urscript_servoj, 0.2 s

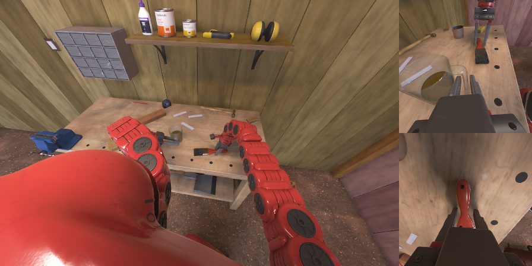R joints -15 28 -9 0 13 -25 93, 633 200 897, -2 29 -96, -89 -44 -12, 38. L joints 30 32 24 -12 41 -30 -143, 540 436 935, 58 -64 -50, -76 -65 -5, 20. Torso joints 735. Camera 152 43 1602, 58 34 -74, 51 -86 0
servoj([-0.2637, 0.4845, -0.1539, 0.0020, 0.2233, -0.4419, 1.6270]) # right
rq_move(135) # right
servoj([0.5241, 0.5627, 0.4169, -0.2025, 0.7170, -0.5238, -2.5043]) # left
rq_move(190) # left
set_torso([0.735])

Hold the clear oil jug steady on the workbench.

servoj([-0.2681, 0.4821, -0.1512, 0.0039, 0.2218, -0.4398, 1.6242]) # right
rq_move(255) # right
servoj([0.5252, 0.5618, 0.4151, -0.2009, 0.7197, -0.5251, -2.4999]) # left
rq_move(228) # left
